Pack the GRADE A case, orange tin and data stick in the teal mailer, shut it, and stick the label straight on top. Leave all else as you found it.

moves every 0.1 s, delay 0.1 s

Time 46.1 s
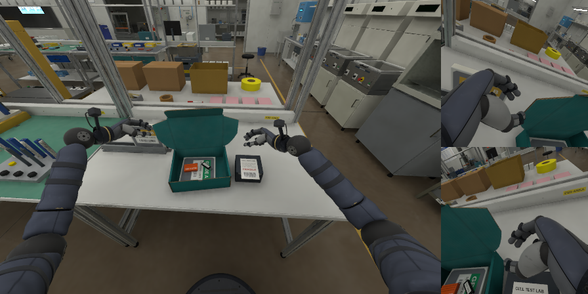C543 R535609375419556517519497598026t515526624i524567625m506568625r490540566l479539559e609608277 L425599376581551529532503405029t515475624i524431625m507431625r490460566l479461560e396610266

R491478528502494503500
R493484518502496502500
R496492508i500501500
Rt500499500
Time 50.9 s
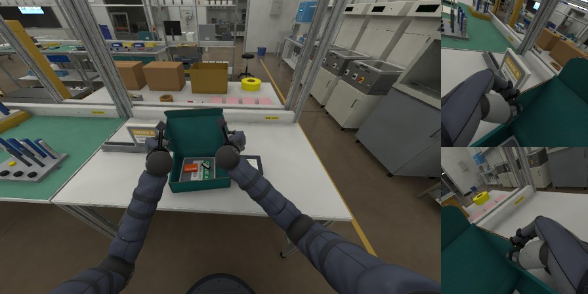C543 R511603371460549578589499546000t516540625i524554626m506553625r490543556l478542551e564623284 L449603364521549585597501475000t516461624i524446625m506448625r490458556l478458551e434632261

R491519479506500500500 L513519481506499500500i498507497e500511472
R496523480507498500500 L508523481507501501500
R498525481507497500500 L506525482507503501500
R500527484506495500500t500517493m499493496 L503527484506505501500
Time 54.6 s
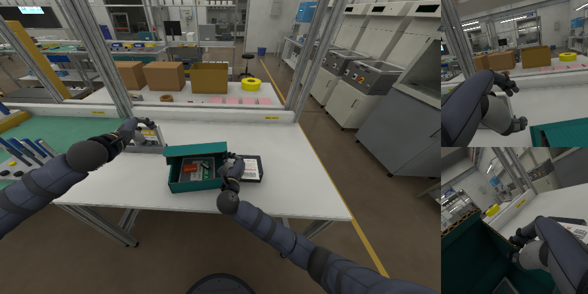C543 R511619356456527586587489548000t515539625i524555626m506553625r490543556l478542551e576632265 L444586353539575553526546415049t515485624i523421625m506421625r490460566l478461560e375585254

L543491471495511513500
L538501481495506513500
L532511492495500513500e527507541
L524517499495496512500e527507537
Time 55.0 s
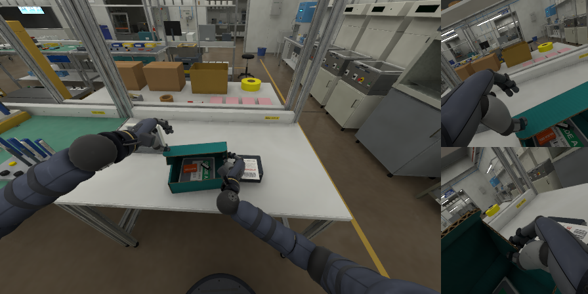C543 R511619356456527586587489548000t515539625i524555626m506553625r490543556l478542551e576632265 L461584342530585542505543410049t515485624i523421625m506421625r490460566l478461560e380585267

L517519502496495511500
L511521504496494511500
L507523507496494511500
L503525512497496508500
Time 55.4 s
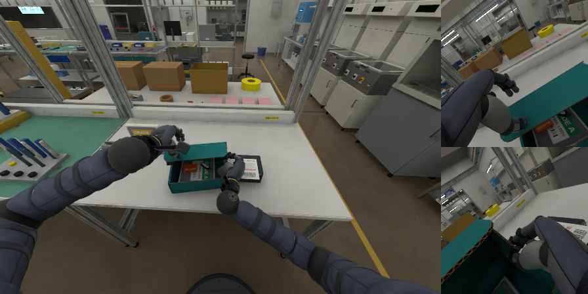C543 R511619356456527586587489548000t515539625i524555626m506553625r490543556l478542551e576632265 L469591341512592538504538408048t514484624i523421625m506421625r490460566l478461560e391588280

L500526517498498505500t502501501
L498522518
L497516517t503499501
L498509511t503498500
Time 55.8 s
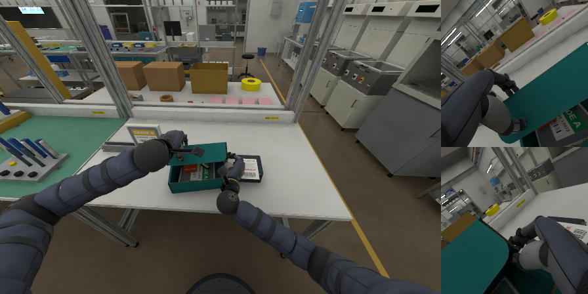C543 R511619356456527586587489548000t514539625i524555626m506553625r490543556l478542551e576632265 L469601347502594535504535406051t514487625i523421625m506421625r490460566l478461560e396591283

hold
Lt503497500
hold
Rt503515495i497490496m500497498 Lt502499500i500503500m500503500
R498505500t501505499i499497499m500499500 Lt501495500i500502500m500502500r500500499
R499505499t500499500i500501500m500501500 Lt501492499i500503499m500503499r500500498l501500498
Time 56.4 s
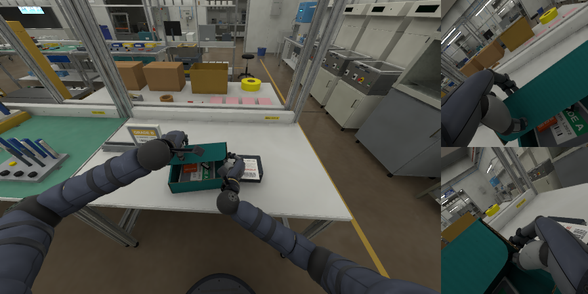C543 R511619356456527586587489548000t514539625i524555626m506553625r490543556l478542551e576632265 L469602349502594535504535406050t515486625i523422625m506422625r490460566l478461560e396591283

Rt500498500i500502500m500502500 L499503501501499500500r500500497
R499505499t500497500i500503500m500503500 L498503500502499500500r500500497l501500497
R500504498t500496500i499503500m500504500 L498502499503500500500i500502500r500500497
R501502494t500489499i499511499m500511499r500498504l500498504 L498502499t501495500m500501500
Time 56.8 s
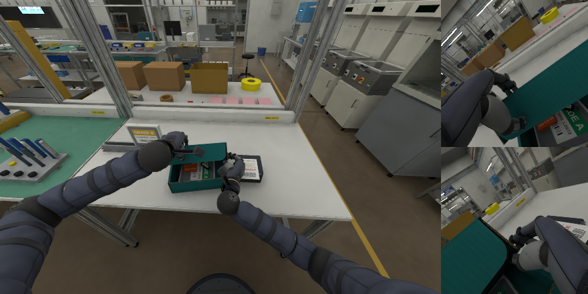C543 R511620355456529585587490549005t514537625i525558626m506556626r490543556l478542551e576632264 L469603349501593536505536407045t514484624i523423625m506424624r490460564l479461557e396592282

R503500485t500486499i499514499m500515499l500499503 Ll500499499
R506498475500499498500i500511499r500498507l501498506 L498502500501499499500t500497500m500502500r499499499
R510495473500499492500i500505500r500500504l501500503e517500489 Li499504500
R512491475501498486500t501498500m500502500r500500503l500500503
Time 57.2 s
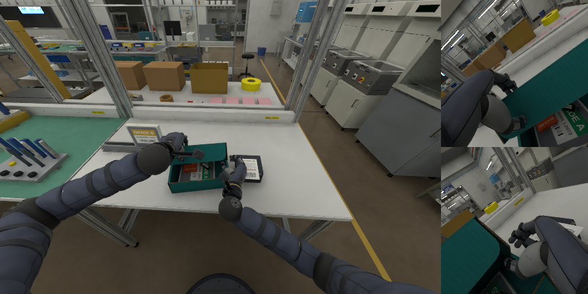C543 R512620349455530584586489550031t514524624i523571625m506570625r490541560l478540554e579633260 L468603348501593538505538408045t515483624i524423625m506423625r490459562l479460556e395592281

R512489478501497482500r500500502l500500502 L498501501500500500500t500494500i499506500m500504500
R512489480500497481500r500500502
R512490481500498481500r500500502
R511491482501498481500r500500502l501500501e519492500
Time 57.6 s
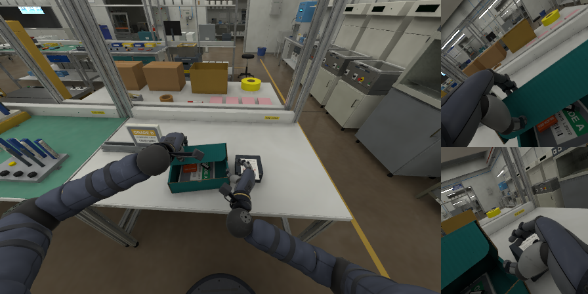C543 R518616339461540583579469552035t515522624i524572625m506572625r490541564l478540558e587632258 L468603348501592538505538408044t515483625i523424626m507424625r490459561l479460556e395592281

R510493483501497481500e519491501 L498503499501500500500i500504499l500500499
R511495486501497481500r500499501e519492500 L498505497502499500500r500500499
R511499488500497481500l500499501e518492499 L498508494504499500500r500499498l500500498e495504493
R510502490500498482500e517491499 L498511491507500500500t500495499i500503500m500502499r500499498e494506489
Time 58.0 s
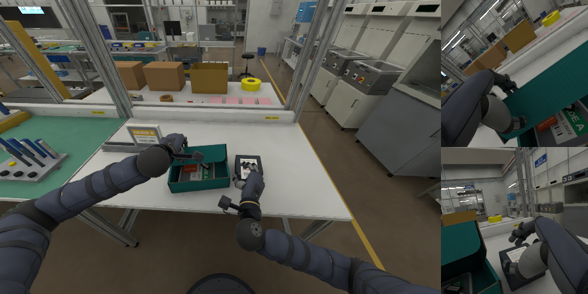C543 R523613331470549582565447555034t515522624i524572625m506572625r490541566l479540559e595628257 L468604347501592539505539408044t515483625i524424625m507424625r490459561l478460555e395593280

R510505493501498482500 L499515490509500500500t500496499i499502500e494510485
R509509495501497481500 L500517489510500501500t500497500m500501500l501500500
R509512499500497481500 L500519489511500501500t500495499i499504499m499503499r500500501
R509515501500497481500 L500520490512500500500t500493499i499505499m499504499
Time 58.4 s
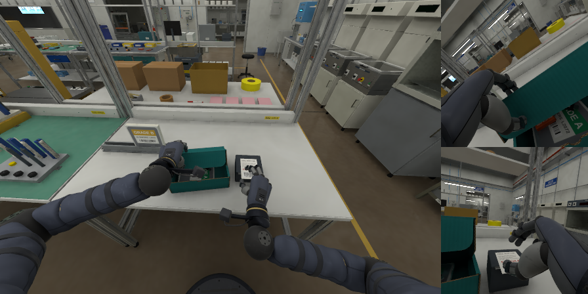C543 R528616328482555582546431556034t515522624i524572625m506572625r490540566l479539560e603624257 L468609344500587550505550414045t515483624i524423626m507424625r490458559l478460554e393597275

R508518503500497482500 L500521491512500500500
R508520503500498482500 L500520492511500501500t501493499l500500501
R508519504501498482500e511491503 L499518494510499501500i500504500
R508518504501497482500 L499516496509500500500
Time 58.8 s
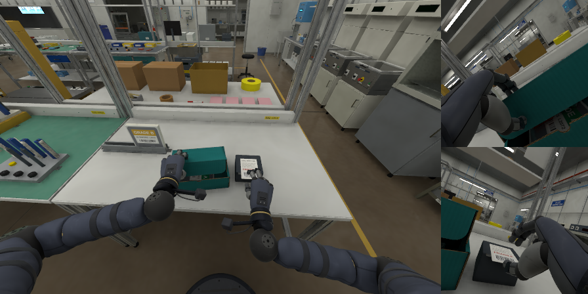C543 R532623329494558581523422557034t515522624i524572625m506572625r490540566l479539560e608621256 L469616340500577564504564423045t514484624i523424625m506424625r490458560l479459554e392603268

R506515504500498486500 L500513497506500500500
R504511502500499490500 L500509498504500500500
hold
L500503500
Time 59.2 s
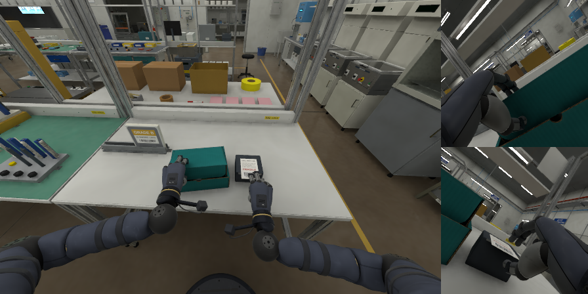C543 R536629330504557582504418557034t515522624i524572625m506572625r490540566l479539560e612618257 L469621339499570572504572430045t514484624i524424625m506424625r490458560l478459555e392607264

hold
hold
R500501506t500504500i500495500m500496500 L500500501497498499500t501494500i499503500m500502500e502498505
R500503512 L500500500493496499500t500498500i500501500m500501500
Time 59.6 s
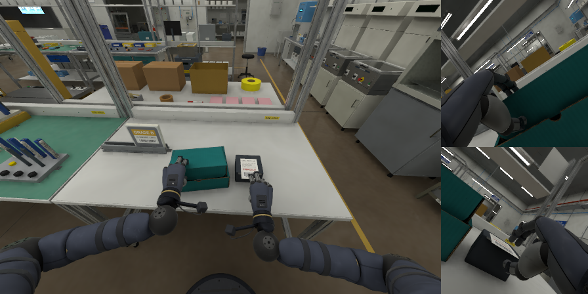C543 R536630330505557582504418557034t515522624i524572625m506572625r490540566l479539560e612618257 L469621339499570572504572431045t514484624i524424625m506424625r490458560l478459555e392607263

R501504516t500504500i500494500m500496500 L501501498489496499500t500501500i500499500m500499500
R501503517t500504500i500494500m500495500 L501503496486497499500t500501500i500498500m500498500
R500502516t500504500i500494500 L501505495484498499500t501502500i500497500m500498500
R500502512i500494500m500495500 L501509494484499498500t500504500i500496500m500497500
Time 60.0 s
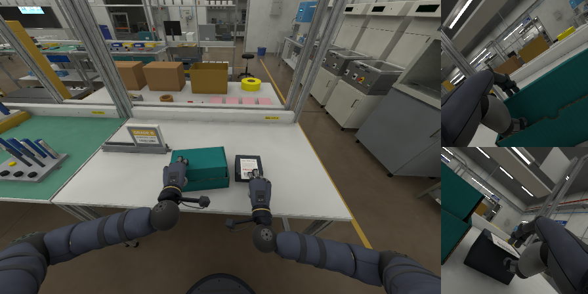C543 R536631336505557582504418557024t515526624i524565626m506567625r490540566l479539560e611617259 L469622337497579561509561421049t514486624i524422626m506421625r490458560l478459555e394607267

R501501507t500504500i500494500m500495500 L501517493486500498500
Rt500504500i500494500m500495500 L501523494489500499500e499502499
Ri500494500m500495500 L501523496493500499500e500502498
Rt500504500i500494500m500495500 L500517498m499502499
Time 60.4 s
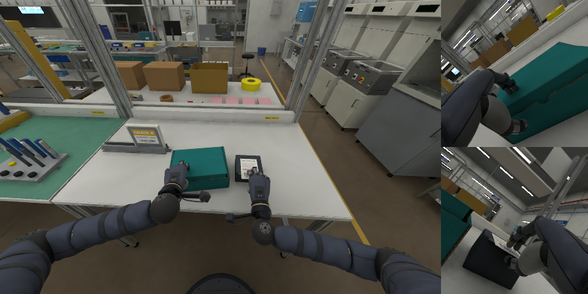C543 R536632339505557582504418557011t516532624i524557626m506560625r490540566l479539560e610617260 L469630334498590543510543410057t514489624i524418626m506416625r490458560l478459555e395607268

Rt499504500i500494499m500495500 L500509499498500500500m499503499
Rt499504500i500496499m500495500 L500503499499500500500
Rt499505500i500499499m500495500 Lm500505500
Rt499506500m500496500 Li500501500m500506500
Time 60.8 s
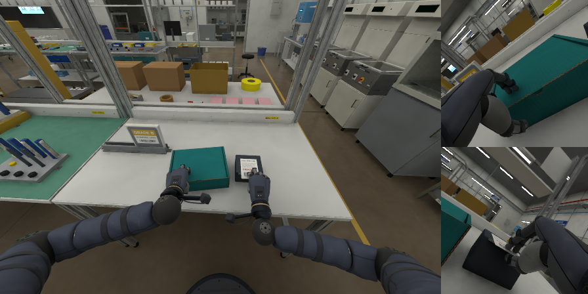C543 R536631339505557582504418557005t516534625i524553626m506555625r490540566l479539560e610617261 L470633334499591541510541410059t513490624i524417626m506415625r490458560l478459555e395608267

Rt500505499i499496499m500499499 Lm500507500
Rt501509497i498493498m499496497r500500498l500501498
Rt502513495i497490497m499493496r500500497l501500497 Lm500508499
Rt502513495m499492496l501501497 Lm500509499
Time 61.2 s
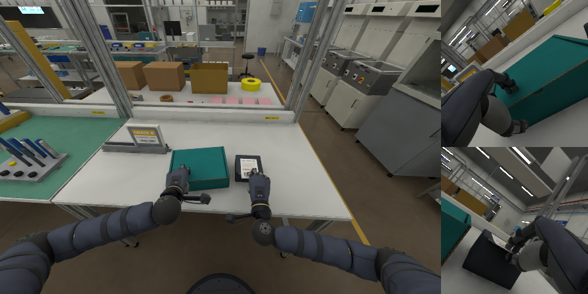C543 R536631339505557582504418557002t515536625i524553626m507554626r490540566l478539559e610617261 L470633334499591542510541410059t513490624i524417626m506415625r490458560l478459555e395608267

Rr500500497l501501497
Rt501510496i498491496r500500497 Lm499510499
Rl500500498
Rr500500497l500500498 Lm499510499
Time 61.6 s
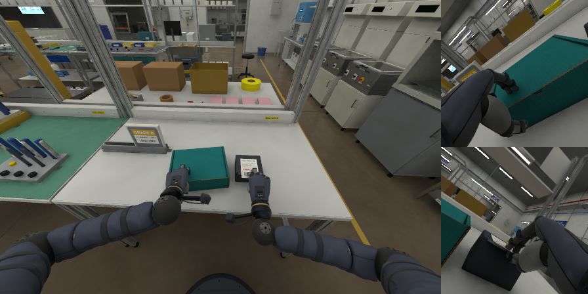C543 R536631339505557582504418556000t515539623i524552626m506553625r490540562l479540556e610617261 L470633334499591542510542410058t513490624i524418626m506416625r490458560l478459555e395608267

R500502500l500500498 L499501500t502496500i500504500m500508500r500502506l501501505
R500496501 L499494498498500499500t502488500i500512500m500513500
R500488502t501509497r500501498l500501498e503495506 L497485497496501498500t501488500i500512500
R500480502 L493476502493502495500t500489500i500513500m500512500
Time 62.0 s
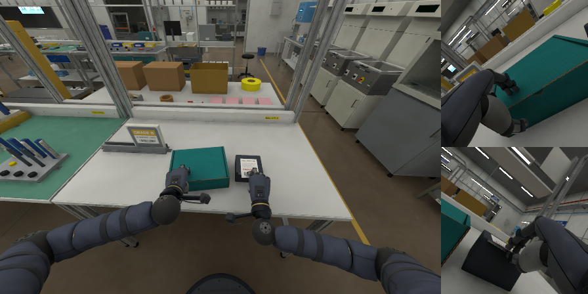C543 R536630339505557582504418557000t515539623i524552625m506552625r490540559l479540553e611617261 L469632333499591541510541409049t515486624i524422626m506422625r490460565l479461558e395607267

R500475501 L489473508491504492500t500490500i500512500m500511501
R500471501t501509497r499501499l500501499 L488480513492507490500t500490500i500507500m500510501
R500469501 L487488516494509488500t500491500i499506500m500505500
R500467501e502493511 L487493519495509487500t500496500m500503500
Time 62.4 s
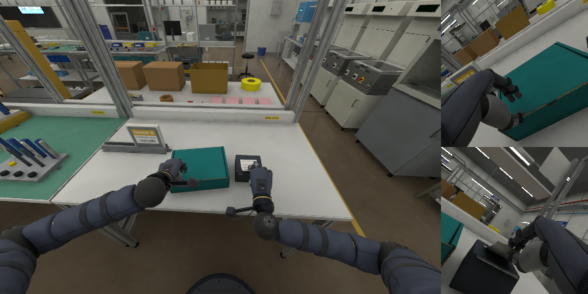C543 R536620340505557582504418557000t515540623i524550625m506551624r490541557l478541552e611615264 L466623336511595530508529405021t515472625i524437626m506436626r490460566l479461560e389599267

R500467501r500501499e501492513 L488494520496509487500t500500499i500502499m500502499
R500471501 L488494519495509488500t500496499i500503499m500504499r500500499l500500499
R500478501 L488494519495509488500t500499500i500500499m500501500r500499500l500501500
R500487500 L487494523496508488500i500499500
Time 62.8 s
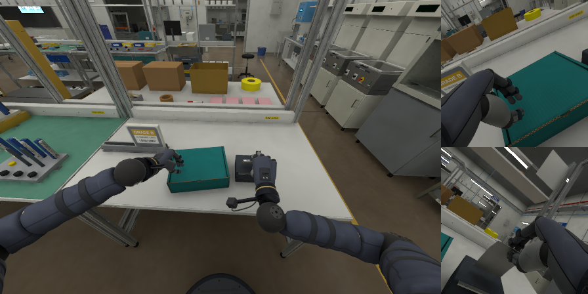C543 R536607341505557582504418557000t515540623i524550625m506551624r490542556l478542551e612612268 L462620343531593520500521402013t515468624i524441625m506440625r490460566l479461560e381591262

L487496527496508488500
L488497533497506491500e502490512
L490500535498503495500
L493501530499501498500
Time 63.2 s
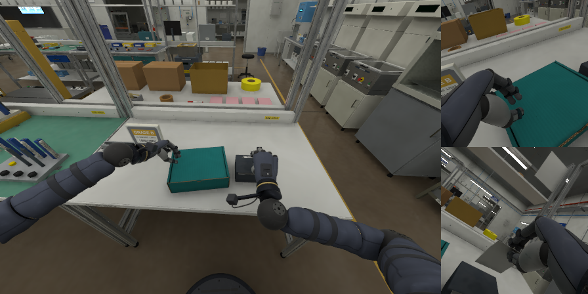C543 R537603341505557582504418557000t515540623i524550625m506551624r490542556l478542551e612612269 L457618355548587510492516402012t515467624i524440625m506440625r490459566l479461560e380586264

R500500500 L495502522
L497501512
hold
hold
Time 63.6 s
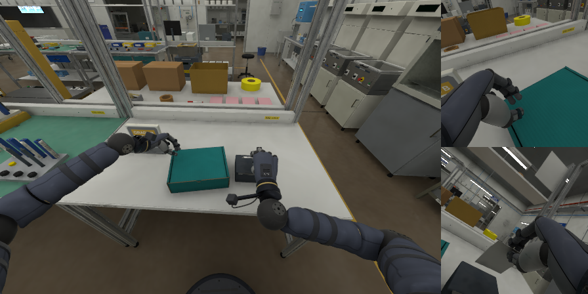C543 R536604341505557582504418557000t515540623i524550625m506551624r490542556l478542551e611612269 L455618364549586509491515402012t515467624i524440625m506440626r490459566l479461560e383586270

hold
R490497503500499500500
R478493506499498500500
R463489510499497500500e466510525
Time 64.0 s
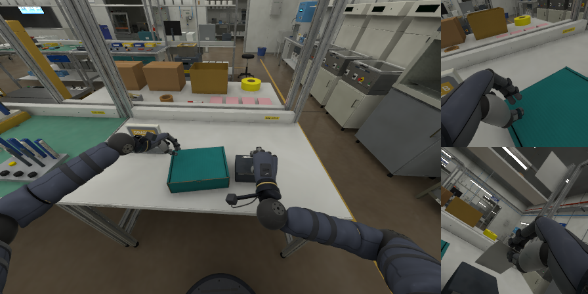C543 R535603341504557582503418557000t515540623i524550625m506551624r490542556l478542551e610612270 L454618364549587509491516402012t515467624i524440625m506440626r490459566l479461560e383586270

R454487513499497500500e456509531
R448488514499496500500e451507530
R447492514499496501500m500494496r500501499e451505526 L500499500
R447499514499496501500e453504520
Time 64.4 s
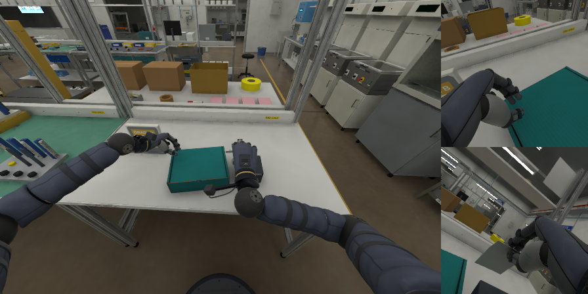C543 R517598346501559581501419559000t515540623i524550625m506551624r490542556l478542551e593616282 L455618364549587509491516402012t515467624i524440625m506440626r490459566l479461560e383586270

R448506513499496501500e456503515
R449513513499496501500e459502510
R450517513499496501500e462501507
R458521511499496501500
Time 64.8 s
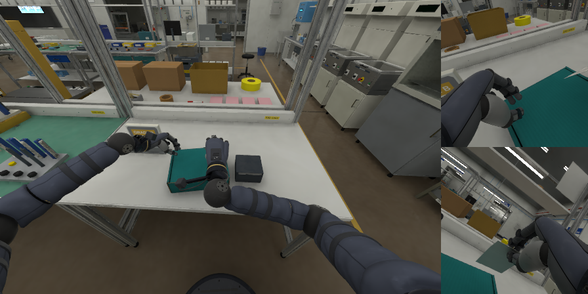C543 R491601353495560580498420560000t515540623i524550625m507551624r490543556l478542551e569617289 L455618364549587509491516402012t515467624i524440625m506440626r490459566l479461560e383586270

R468523508
R482524503500498500500
R495523498 L502500500
R502522494 L511502501
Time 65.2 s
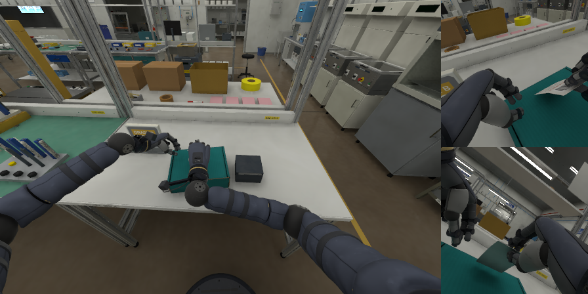C543 R479610356492561579497420560000t515540623i524550625m507551624r490543556l478542551e562619289 L455618364549587509491516402012t515467624i524440625m506440626r490459566l479461560e383586270

R502521490e505506493 L521505502
R502520489t502508498 L529507503
R502520490 L532507503
R502519490 L534508503
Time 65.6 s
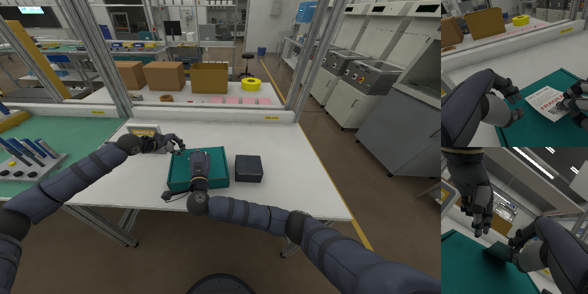C543 R480619352492560579496420560000t515540623i524550625m507551624r490543556l478542551e564622285 L462620365549586509491516402012t515467624i524440625m506440626r490459566l479461560e387589273

R501516491 L534509503
R501510494 L527511502
L519514500
L510514498
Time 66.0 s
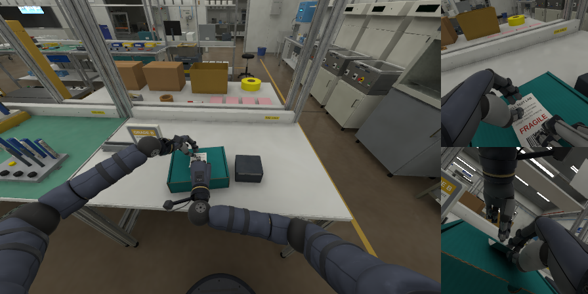C543 R480626349492560579496420560000t515540624i524551625m507551624r490543556l478542551e565624282 L476625366549587509491515402012t515467624i524440625m506440626r490459566l479461560e396596279

L503512497
L500508498
hold
L500507499499500500500
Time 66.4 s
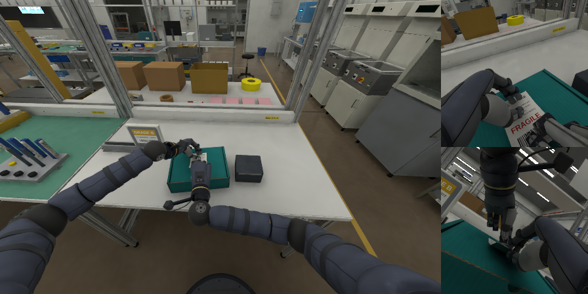C543 R480626349492560579496420560000t515539624i524551625m507551624r490543556l478542551e565624282 L478627366550586510491516402011t516465624i524440625m506440625r490459566l479461560e396597279

hold
Rt501507498i498494498m499495498 Lt499502501m501500500
R500499500t500502499i499498499m500498499
R500498501t500499500i500501500m500501500 Lt498503501
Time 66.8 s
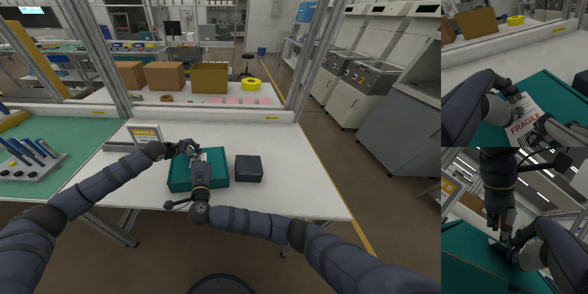C543 R480626349492560579496420560000t515539624i524551625m507551624r490543556l478542551e565624282 L478627366550586510491517402011t516465624i524440625m506440625r490459566l479461560e396597279

R500497501t500498500i500502500m500502500
R499498502t500497500i500504500m500504500
R500498502t500496500i500505500m500505500 Lt497504501m499500501
R500498501t500491500i500510500m500509500r500498504l501498502 Lt497505501
